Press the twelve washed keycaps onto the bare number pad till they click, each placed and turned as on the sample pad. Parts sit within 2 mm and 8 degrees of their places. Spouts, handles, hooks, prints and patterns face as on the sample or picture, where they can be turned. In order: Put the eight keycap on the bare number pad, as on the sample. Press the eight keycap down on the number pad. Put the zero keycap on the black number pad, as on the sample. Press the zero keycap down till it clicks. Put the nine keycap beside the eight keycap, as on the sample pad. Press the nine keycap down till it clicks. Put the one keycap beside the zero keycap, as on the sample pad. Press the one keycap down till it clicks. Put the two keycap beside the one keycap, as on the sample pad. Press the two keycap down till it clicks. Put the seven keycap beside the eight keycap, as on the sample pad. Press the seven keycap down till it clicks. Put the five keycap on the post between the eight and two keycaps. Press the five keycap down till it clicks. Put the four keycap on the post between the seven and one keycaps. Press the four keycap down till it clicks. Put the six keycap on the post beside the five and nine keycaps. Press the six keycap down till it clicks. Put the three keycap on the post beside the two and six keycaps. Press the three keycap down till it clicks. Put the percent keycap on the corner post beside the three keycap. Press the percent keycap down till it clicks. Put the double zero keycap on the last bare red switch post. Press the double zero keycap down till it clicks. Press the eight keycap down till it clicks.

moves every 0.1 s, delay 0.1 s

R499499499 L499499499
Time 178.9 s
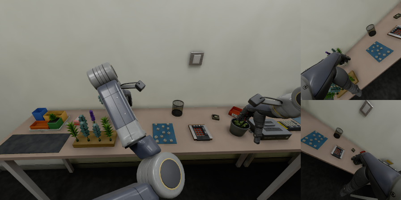C533 R590588337500600500511500599096t515488623i521606624m504606625r487607622l472604602e621583258 L472588363500600500489500401096t515512623i521394624m504394625r487393622l472396602e504582291 E506532

hold
L498498500501500500500
L497496501502500501500
L496492502503500503500e497503503
L495489503505500504500e495506504
L495487505506501505500e494506505
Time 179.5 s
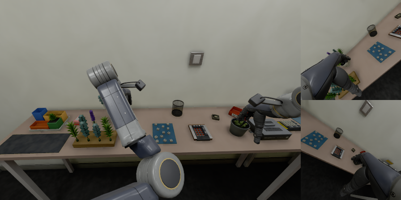C533 R590588337500600500511500599096t515488623i521606624m504606625r487607622l472604602e621583258 L472586364498600502489502401096t515512623i521394624m504394625r487393622l472396602e504582291 E506531

L495485506507501506500e493507505
L495482506508501507500e492508506
L495480506509501508500e492507506
L497478506509502509500e490509507
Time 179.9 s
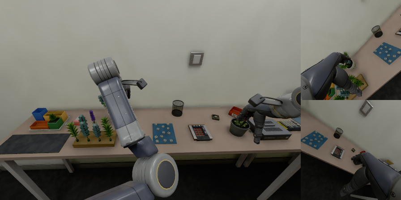C533 R590588337500600500511500599096t515488623i521606624m504606625r487607622l472604602e621584258 L470581367490599511487510401096t515512623i521394624m504394625r487393622l472396602e501586293 E506531

L499476506510502510500e488510508
L501475506511503511500e487511508
L504475506511504512500e486512508
L507475505512504514500e485512508
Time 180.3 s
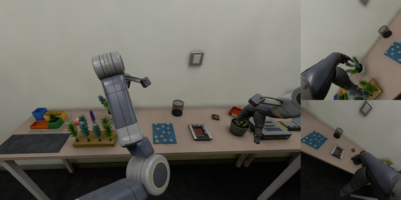C533 R590588337500600500511500599096t515488623i521606624m504606625r487607622l472604602e621583258 L469569371474592528481524405096t515512623i521394624m504394625r487393622l472396602e496590296 E506532

L511476504512505515500e484513507
L515478503511506516500e483513507
L519482502510507516500e482513507
L524486502510508517500e480514507
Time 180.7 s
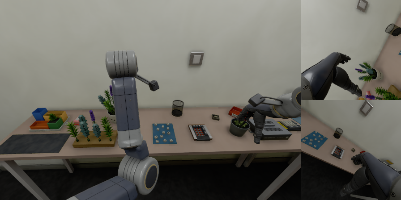C533 R590588337500600500511500599096t515488623i521606624m504606625r487607622l472604602e621584258 L474558374457578546467534412096t515512623i521394624m504394625r487393622l472396602e489595300 E506531

L528491501509509518500e479514506
L531497499508510519500e478514505
L534504498507511520500e477513505
L536511498506512520500e476513505
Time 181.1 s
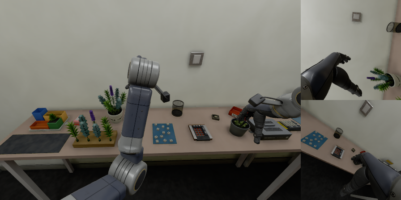C533 R590588337500600500511500599096t515488623i521606624m504606625r487607622l472604602e621584258 L486553376445557562446533422096t515512623i521394624m504394625r487393622l472396602e480601302 E506532

L536519499503513519500e474512505
L532527500501514518500e470508507
R498499499 L524535503497516517500e462505509
L510540507492516514500e455501511
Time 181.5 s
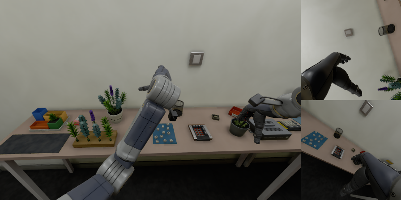C533 R590588337500600500511500599096t515488623i521606624m504606625r487607622l472604602e621583258 L502560376445536575425517437096t515512623i521394624m504394625r487393622l472396602e469606305 E506531

L495541510488514510500e452496510
L483538509486512506500e451493508
L476536505485510503500e451492505
L472535502484509502500e452491501
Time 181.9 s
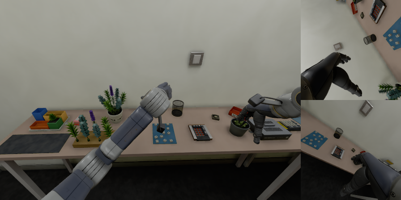C533 R590588337500600500511500599096t515488623i521606624m504606625r487607622l472604602e621583258 L503579380455539580412494453096t515512623i521394624m504394625r487393622l472396602e449605309 E506531

L470534498483508501500e454490498
L468535493482506499500e455490494
L466535489482505498500e456491491
L466533486481505498500e458490488
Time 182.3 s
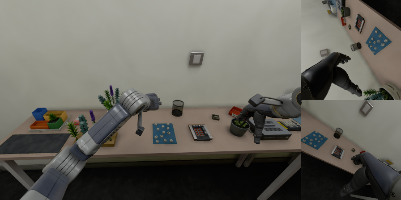C533 R590588337500600500511500599096t515488623i521606624m504606625r487607622l472604602e621584258 L491595380463558573407482467096t515512623i521394624m504394625r487393622l472396602e428601308 E506532

L466533482481504497500e461490486
L467530479482502496500e463491483
L468528476482501495500e466492482
L470524475482500494500e469491481
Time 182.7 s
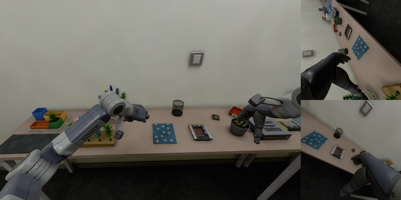C533 R590588337500600500511500599096t515488623i521606624m504606625r487607622l472604602e621584258 L478609373469575559405478477096t515512623i521394624m504394625r487393622l472396602e410597301 E506532

L472521474483499493500e471491480
L474518473484499492500e474492479
L477516473485498492500e477493479
L480512474486498492500e481493481
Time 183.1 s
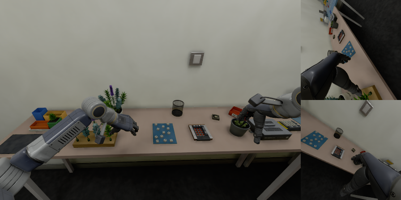C533 R590588337500600500511500599096t515488623i521606624m504606625r487607622l472604602e621583258 L464621360478591534403483482096t515512623i521394624m504394625r487393622l472396602e396594291 E506532

L482510476487498493500e484495482
L484508478488497493500e486494483
L487505480490497493500e487494484
L489503482491497493500e489495485
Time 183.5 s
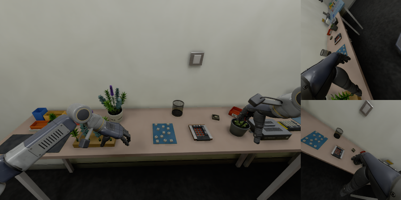C533 R590588337500600500511500599096t515488623i521606624m504606625r487607622l472604602e621584258 L457627349488598515402491481096t515512623i521394624m504394625r487393622l472396602e388592282 E506532

L491503484493497494500e491496487
L492502487494498495500e493497489
L494501490495498496500e496498493
L496500493497498497500e497498495
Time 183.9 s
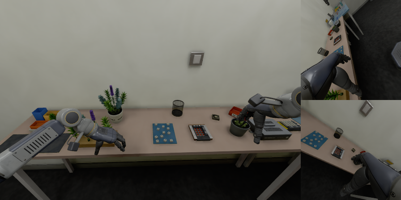C533 R590588337500600500511500599096t515488623i521606624m504606625r487607622l472604602e621583258 L453628342496600505402497478096t515512623i521394624m504394625r487393622l472396602e384590276 E506532

L497500495498499499500
hold
hold
hold
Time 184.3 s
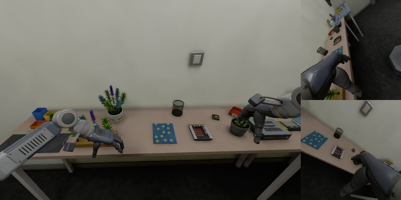C533 R590588337500600500511500599096t515488623i521606624m504606625r487607622l472604602e621583258 L452628340499600500403499477096t515512623i521394624m504394625r487393622l472396602e383589274 E506532

hold
hold
L500499498
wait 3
Lm500502500
Li498500500m500519499r500511501l500502501
Li496500500m500544485r500542494l502524507
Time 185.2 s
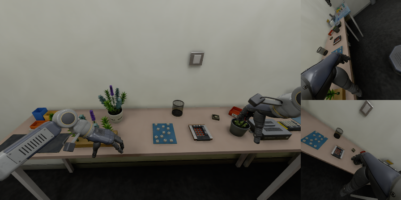C533 R590588337500600500511500599096t515488623i521606624m504606625r487607622l472604602e621583258 L452628340499600500403499477096t515512623i521394624m504394625r487393622l472396602e383589274 E506532

Li495500500m501555462r502564467l506554496
Lm502542456r503552448l507561468
Li498500500m502518468r502523455l504538454
Lr501503476l502512463
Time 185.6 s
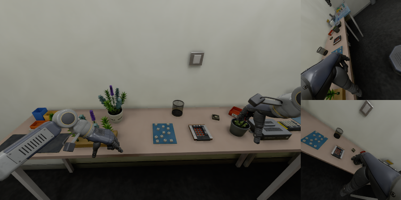C533 R590588337500600500511500599096t515488623i521606624m504606625r487607622l472604602e621583258 L452628340499600500403499477074t515512623i516395624m505452591r489457592l477449598e383589274 E506532

Lm501501494l500500483
Lm500500496r500500497
Lr500500498 B502498500
B507494501
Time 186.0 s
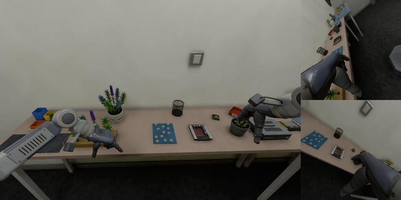C533 R590588337500600500511500599096t515488623i521606624m504606625r487607622l472604602e621583258 L452628340499600500403499477072t515512623i516395624m506456576r490460568l478461561e383589274 E506532

B514488503
B521482505
B528476506
B533470507
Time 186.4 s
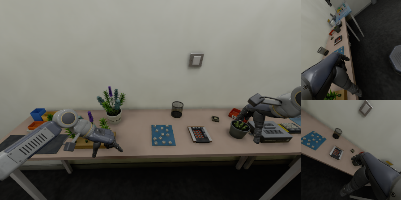C532 R591587338500600500511500599096t515488623i521606624m504606625r487607622l472604602e622584260 L452628340500600500403500477072t515512623i516394624m506456575r490460566l478461560e384589276 E506532

L502499499500500500500 B538466508
B543463509
B546460510
L500500500 B549457511
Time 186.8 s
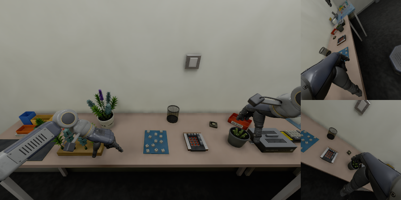C533 R590588338500600500511500599096t515488623i521606624m504606625r487607622l472604602e621584259 L452628340500600500403500477072t515512623i516394624m506456575r490460566l478461560e383589275 E506532

B551456511
B551456511
B551456511
B550456511
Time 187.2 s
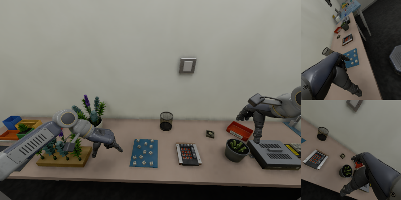C533 R590588337500600500511500599096t515488623i521606624m504606625r487607622l472604602e621583258 L452628340500600500403500477072t515512623i516394624m506456575r490460566l478461560e383589274 E506532

B548458510
B544461509
B540465509
B536469508
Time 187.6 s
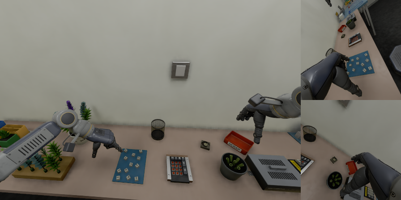C533 R590588337500600500511500599096t515488623i521606624m504606625r487607622l472604602e621583258 L451628339499600500403499477072t515512623i516394624m506456575r490460566l478461560e382589273 E506532

B530473507
B524478505
B518484504
B511491502
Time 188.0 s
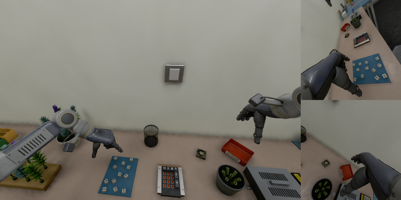C533 R590588337500600500511500599096t515488623i521606624m504606625r487607622l472604602e621583257 L451628339499600500403499476072t515512623i516394624m506456575r490460566l478461560e382589273 E506532

B504497501
hold
hold
hold
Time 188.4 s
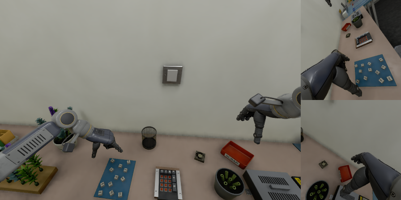C533 R590588337500600500511500599096t515488623i521606624m504606625r487607622l472604602e621583258 L451628339499600500403499477072t515512623i516394624m506456575r490460566l478461560e382589273 E506532

hold
hold
hold
hold
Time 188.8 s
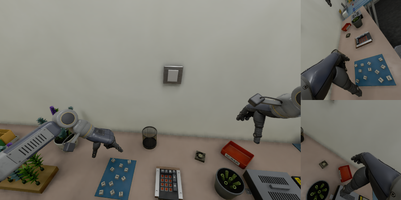C533 R590588337500600500511500599096t515488623i521606624m504606625r487607622l472604602e621583258 L452628340500600500403500476072t515512623i516394624m506456575r490460566l478461560e383589274 E506532

hold
hold
E501502
E507519
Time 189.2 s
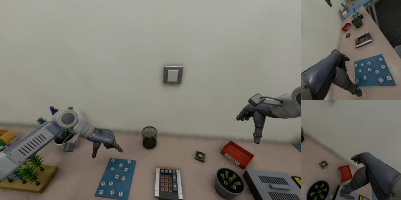C533 R590588337500600500511500599096t515488623i521606624m504606625r487607622l472604602e621583258 L452628340500600500403500476072t515512623i516394624m506456575r490460566l478461560e383589274 E506532

E519547
E530576
E537591
E534586
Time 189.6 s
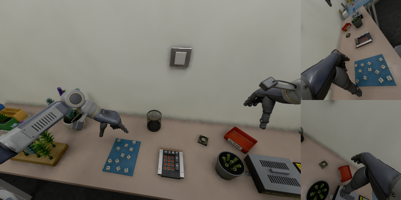C539 R595585334500600500516500599096t515488623i521606624m504606625r487607622l472604602e622581253 L457625342500600500402500481072t515512623i516394624m506456575r490460566l478461560e385586280 E509538

E524560
hold
hold
hold
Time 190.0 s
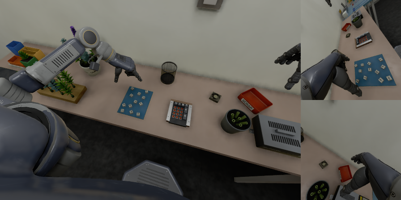C559 R609578323500600500529500596096t515488623i521606624m504606625r487607622l472604602e625573240 L473618351500600500400500494072t515512623i516394624m506456575r490460566l478461560e393579299 E517558

hold
hold
hold
L505498494500495500500t500498501i500502501
L510500489500488500500t500490501i500510501
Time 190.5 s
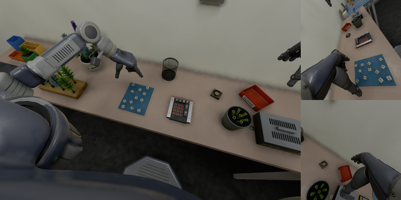C560 R610577323500600500530500596096t515488623i521606624m504606625r487607622l472604602e625573239 L474617351500600500400500494072t515512623i516395624m506456575r490460566l478461560e394579299 E517559

L516516483500480500500t500488501i500511501
L522534478500475500500t500487501i500513501
L524545477500474500500i500513500
L521548479500477499500i500513500e506527489
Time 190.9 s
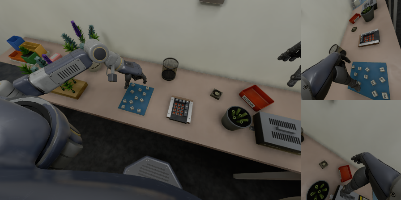C560 R610577323500600500530500596096t515488623i521606624m504606625r487607622l472604602e625573239 L482627343499600500407499463051t515498627i516408625m506456575r490460566l478461560e392582295 E517559

L514540486501485499500t500497498i500511500e506524490
L507527493501493499500t500492499i500512500
L502513497t500490500i500512500
L499504499500499500500t500489500i500512500
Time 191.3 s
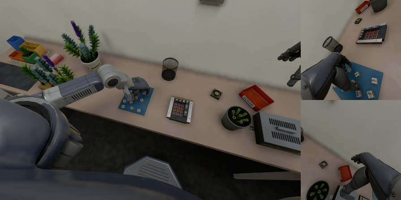C560 R610577323500600500530500596096t515488623i521606624m504606625r487607622l472604602e625573239 L488643338501600500416500446037t515492624i516424626m506456575r490460566l478461560e395592291 E517559

Lt500489500i500505500
Lt500490500i500505500
Lt500490500i500504500
Lt500496500i500501500
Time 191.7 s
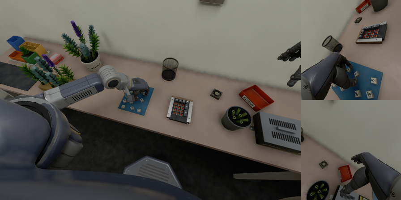C560 R610577323500600500530500596096t515488623i521606624m504606625r487607622l472604602e625573239 L487643338500600500416500446020t515479625i516433626m506456575r490460566l478461560e395593290 E517559

Lt500492498i500510497m500500498r500500499l501499499
Lt499497500i499501500m500501500
Lt500495499i500505499m500501500
Lt501486496i502512496m500500498r500500498l500500498
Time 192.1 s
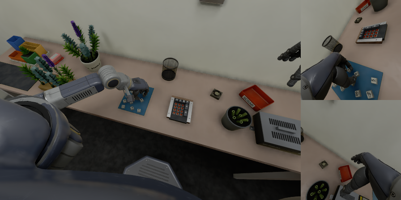C560 R610577323500600500530500596096t515488623i521606624m504606625r487607622l472604602e625573239 L487643338500600500416500446010t515472624i515438625m506457574r490460566l479461559e395593290 E517559

Lt500498500i500501500m500499500r500500501l500500501
L499501498500501500500t501493498i501505498m500500498r500500499l500500499
L499504497t499507503i498490503m500500502r500500501l500500501
L499506498500501500500
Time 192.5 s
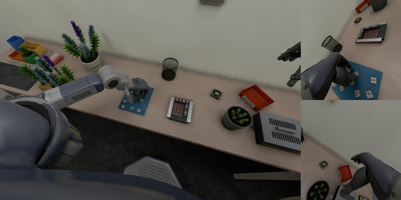C560 R610577323500600500530500596096t515488623i521606624m504606625r487607622l472604602e625573239 L487644338500600500415500447000t516465622i516444623m506456573r490460565l479461559e395593290 E517559

L499508499
L499509499t500502500
L500510499
L500509499i500499500
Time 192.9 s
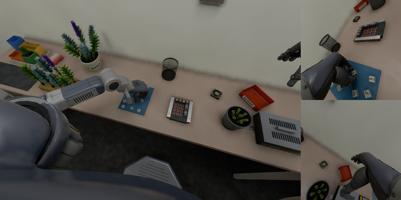C560 R610577323500600500530500596096t515488623i521606624m504606625r487607622l472604602e625573239 L487648338500600499415500447009t515471624i515437625m506456575r490460566l478461559e395594289 E517559

L499508499
hold
L499504499
Li500499500
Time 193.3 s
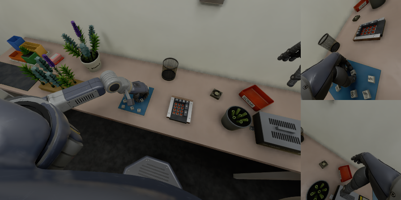C560 R610577323500600500530500596096t515488623i521606624m504606625r487607622l472604602e625573240 L487649338501600500415501447009t515470624i515437625m506456575r490460566l478461559e395596289 E517559

hold
Lt500500501i499498501
hold
Li499497501
hold
L499504499
L499502499
L499499499t500501500
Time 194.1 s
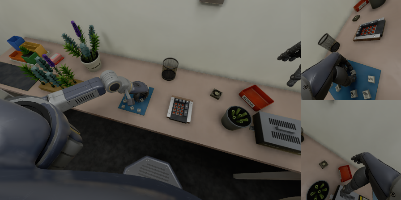C560 R610577323500600500530500596096t515488623i521606624m504606625r487607622l472604602e625573240 L487649338500600500415500447009t515470625i515437625m506456575r490460566l478461559e396596289 E517559

Li499497500
hold
Li500499500
hold
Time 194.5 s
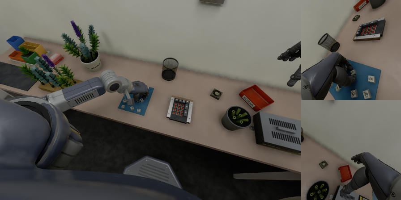C560 R610577323500600500530500596096t515488623i521606624m504606625r487607622l472604602e625573239 L487649338500600499415500447010t515471625i515435626m506456575r490460566l478461559e395595289 E517559

Lt500495500i500505500
Lt500494500i500506500
Lt500494500i501506500
Li500505500
